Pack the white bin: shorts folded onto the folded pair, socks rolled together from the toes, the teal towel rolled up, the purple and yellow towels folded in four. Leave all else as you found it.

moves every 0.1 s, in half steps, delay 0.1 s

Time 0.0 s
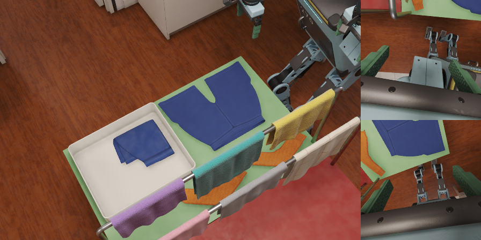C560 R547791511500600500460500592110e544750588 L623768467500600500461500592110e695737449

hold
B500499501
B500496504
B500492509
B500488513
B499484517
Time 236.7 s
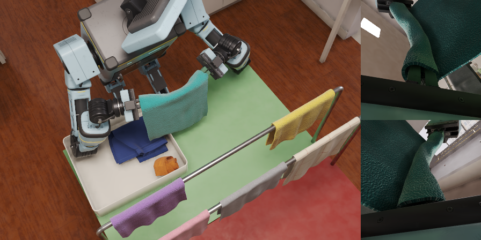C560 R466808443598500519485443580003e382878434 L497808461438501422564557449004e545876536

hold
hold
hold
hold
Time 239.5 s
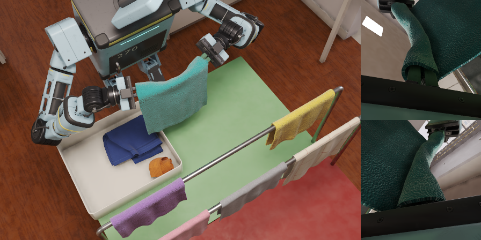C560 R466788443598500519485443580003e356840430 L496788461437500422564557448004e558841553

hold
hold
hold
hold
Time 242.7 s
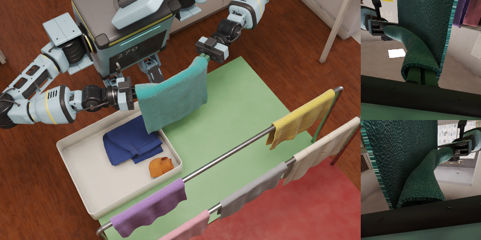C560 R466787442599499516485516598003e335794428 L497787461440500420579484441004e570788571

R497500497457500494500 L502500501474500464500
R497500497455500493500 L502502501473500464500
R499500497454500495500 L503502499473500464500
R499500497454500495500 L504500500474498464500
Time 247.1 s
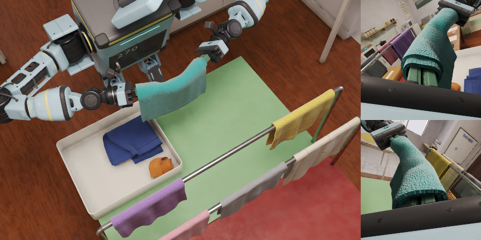C560 R466788442599501516512432428004e334788429 L496788461440501420441568544003e570788571

R496498498498500499500
R496498500
hold
hold
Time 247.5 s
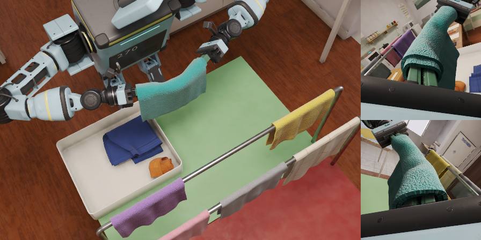C560 R466788442599500516512429430004e334788429 L496788461440501420444571543003e570788570

hold
hold
hold
B500501500
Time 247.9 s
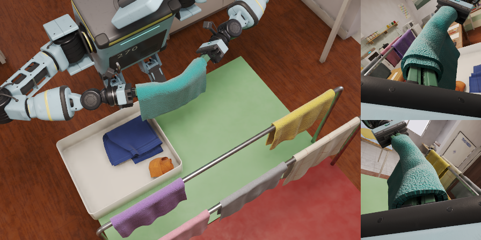C560 R466788442599500516512429430004e334788429 L497788461440501420444571543003e570788570

B500504500
B500508500
B500513500
B500518500
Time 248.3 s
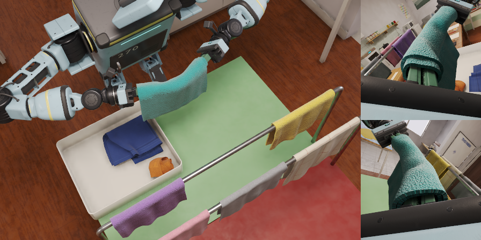C560 R467788443599500516512429430004e336788430 L498788461440501420444571543003e571788571

B500522499
L505500504 B500525499
B499528499
B499531500
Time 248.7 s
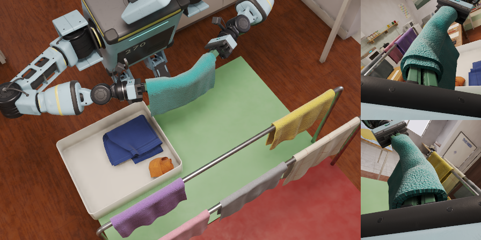C560 R475788448599500516512429430004e343788435 L506788466440501420444571543003e579788576

B500534500
B500535499
B500536499
B500537499
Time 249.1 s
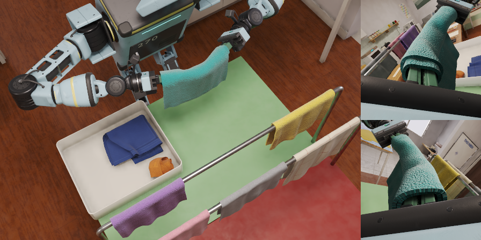C560 R488788456599500516512429430004e356788443 L518788474440501420444571543003e591788584

B499537499
B499536499
B500534500
B500532500
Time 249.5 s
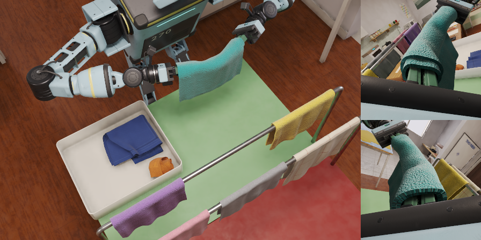C560 R501788465599500516511429430004e369788452 L532788483440501420444571543003e605788592

B500530499
B500528499
B500524500
B499520500
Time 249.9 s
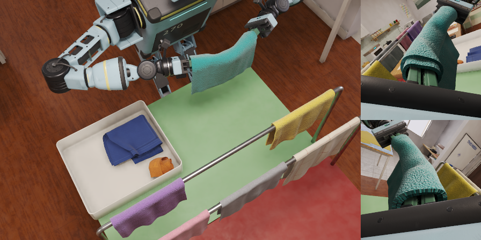C560 R513788472599500516511429430004e381788459 L543788490439501420444571543003e617788599

B499516499
B500512499
B500507500
B500503500
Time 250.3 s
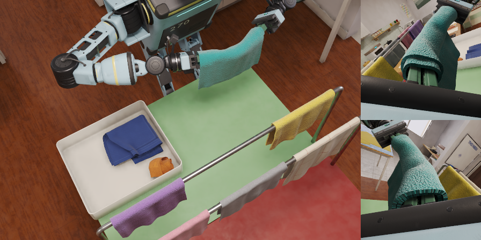C560 R519788476599500515511429430004e387788463 L549788494439501421444571543003e623788603

hold
hold
hold
hold
